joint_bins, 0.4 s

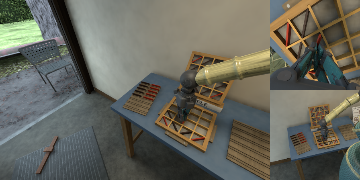R joints 135 36 36 123 115 60 46, 615 -226 62, -12 -3 -99, 26 -97 0, 5. Torso joints 593. Base. Camera 172 -46 608, 76 13 -64, 14 -99 -4

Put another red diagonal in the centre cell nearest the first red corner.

126 127 128 127 128 127 128 0 128 128 128 128
